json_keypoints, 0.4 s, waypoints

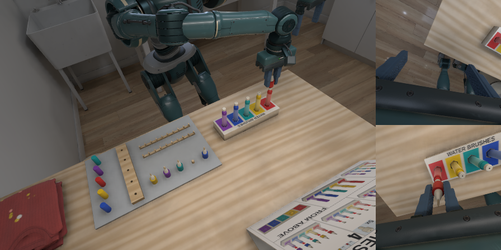R 506 51 146, 1 0 -100, -31 -95 0, 20. L 463 278 244, 0 0 -100, 0 -100 0, 110. Base. Camera 829 -492 640, -57 32 -75, 62 77 -14
{"right": {"points": [504.6, 51.6, 265.6, 511.9, 70.2, 145.6, 499.3, 32.2, 145.6]}, "left": {"points": [462.7, 278.1, 363.8, 462.7, 213.1, 243.8, 462.8, 343.1, 243.9]}, "base": [0.0, 0.0, 0.000]}

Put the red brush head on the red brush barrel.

{"right": {"points": [507.6, 49.8, 263.7, 512.8, 65.0, 143.8, 503.0, 35.2, 143.7]}, "left": {"points": [462.4, 278.2, 364.0, 462.4, 213.2, 244.0, 462.4, 343.2, 244.0]}, "base": [-0.2, 0.2, 0.000]}
